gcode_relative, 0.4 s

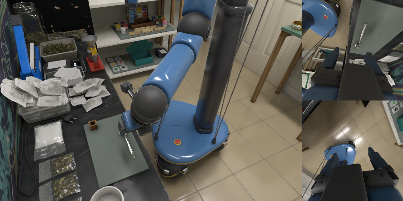R 346 -316 164, 9 -1 -100, -9 -100 0, 94. L 333 506 107, 18 -46 -87, 94 35 0, 83. Base. Camera 313 932 595, -5 -75 -66, -100 6 1

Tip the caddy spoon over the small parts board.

T2 G91 G1 X-17.3 Y-6.3 Z28.5 A-0.2 B0.0 C0.1 S94.0
